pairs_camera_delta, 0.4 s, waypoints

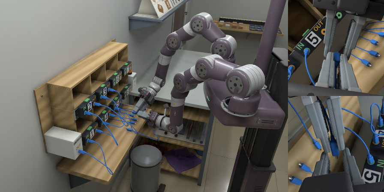R -39 87 1469, -57 78 -25, -38 -52 -76, 28. L -19 102 1447, -80 -24 55, 37 52 77, 12. Base. Camera 902, 3 -87 -48

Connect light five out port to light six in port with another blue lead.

R: position x=+0 y=-18 z=+13 rotation rx=+0.5 ry=+4.1 rz=+1.3 | L: position x=-2 y=+4 z=-7 rotation rx=+1.6 ry=+0.6 rz=-1.0 grip=-12 | base forward=+0 left=-1 turn_left=+0.0
